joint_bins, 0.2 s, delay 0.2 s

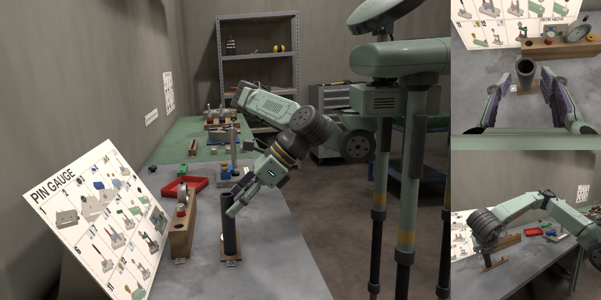R joints -1 116 -83 121 -105 103 114, 562 377 130, 70 6 -71, 9 -100 0, 56. Torso joints 608. Base. Camera 448 1100 446, 17 -95 -25, -99 -16 -7

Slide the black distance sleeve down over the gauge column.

129 126 124 127 124 125 127 119 128 128 128 128
